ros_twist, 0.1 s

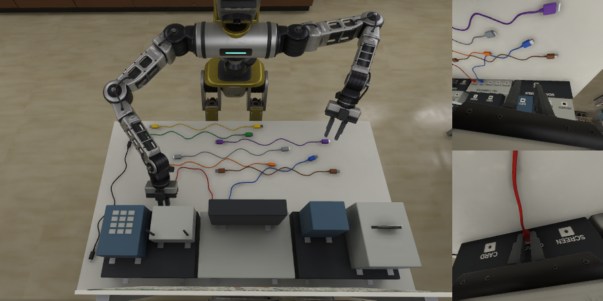R 614 -267 839, 57 1 -82, -1 100 0, 12. L 357 368 979, 56 -20 -80, 35 94 0, 28. Base. Camera 861 -16 1864, -44 -2 -90, -2 100 -1

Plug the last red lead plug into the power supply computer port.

right_twist: {linear: {x: -0.030, y: -0.005, z: 0.008}, angular: {x: 0.00, y: 0.00, z: 0.00}}
right_gripper: {position: 0.000}
left_twist: {linear: {x: 0.000, y: 0.000, z: 0.000}, angular: {x: 0.00, y: 0.00, z: 0.00}}
left_gripper: {position: 0.028}
cmd_vel: {linear: {x: 0.000, y: 0.000}, angular: {z: 0.00}}
